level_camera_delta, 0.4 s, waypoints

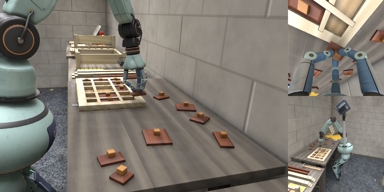R -15 301 999, 16 99 -6, 95 -14 29, 15, tips 0 -14 143, 15 7 144, -14 6 144. Base. Camera 388, 1 32 95, 100 -4 0

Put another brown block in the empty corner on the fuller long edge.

R461516543500498498486t500510495i471491480m529493481 B500500500
